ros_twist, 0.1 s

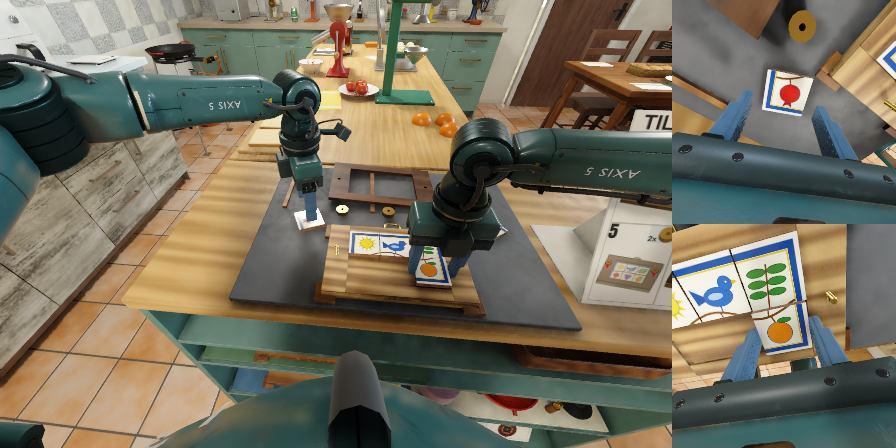R 391 -139 49, 0 1 -100, -3 -100 -1, 55. L 532 90 61, 0 -1 -100, -94 -35 0, 69. Base. Camera 112 5 404, 72 4 -69, 6 -100 0

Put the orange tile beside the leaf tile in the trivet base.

right_twist: {linear: {x: -0.001, y: -0.005, z: -0.011}, angular: {x: 0.00, y: 0.00, z: 0.00}}
right_gripper: {position: 0.045}
left_twist: {linear: {x: 0.000, y: 0.000, z: 0.000}, angular: {x: 0.00, y: 0.00, z: 0.00}}
left_gripper: {position: 0.069}
cmd_vel: {linear: {x: 0.000, y: 0.000}, angular: {z: 0.00}}
